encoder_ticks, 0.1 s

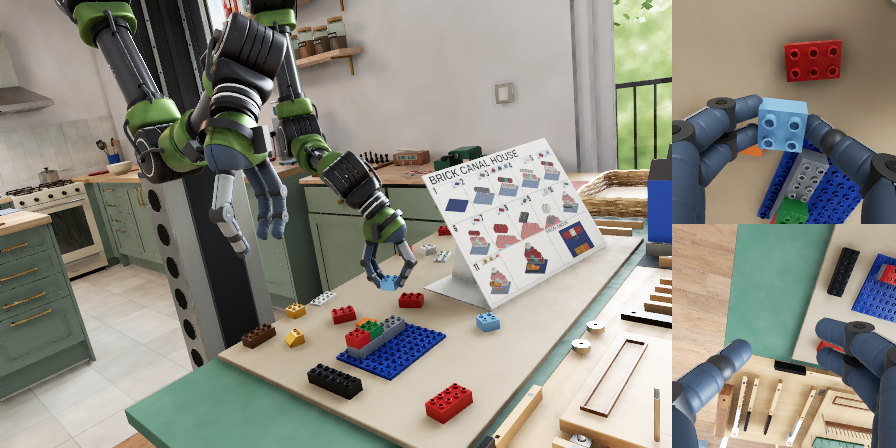R joints 4 21 96 -37 -97 -124, 600 -320 316, 0 0 -100, -33 94 0, 45, tips 0 -32 145, 12 30 146, -12 31 146. L joints -28 1 83 -29 -57 -130, 483 57 85, -3 1 -100, 98 20 -3, 25, tips 0 20 144, 12 -22 147, -12 -22 147. Torso joints 813. Base. Camera 1102 -653 467, -70 66 -25, 71 69 -17
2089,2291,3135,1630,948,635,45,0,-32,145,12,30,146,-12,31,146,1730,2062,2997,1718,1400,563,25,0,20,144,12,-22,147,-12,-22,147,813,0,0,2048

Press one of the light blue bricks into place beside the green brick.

2089,2291,3135,1631,947,635,45,0,-32,145,12,30,146,-12,31,146,1689,2153,2888,1746,1440,519,10,0,-2,135,12,0,139,-12,0,139,813,0,0,2048
